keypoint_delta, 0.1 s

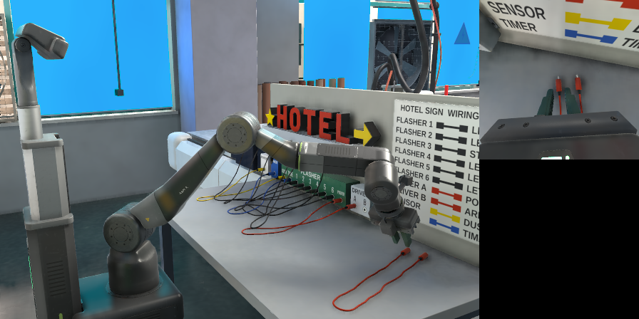R 417 473 1129, 41 82 41, 71 0 -71, 21. Base. Camera 1383, 0 21 98, 100 2 0

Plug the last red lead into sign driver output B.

R502505502 B500500500
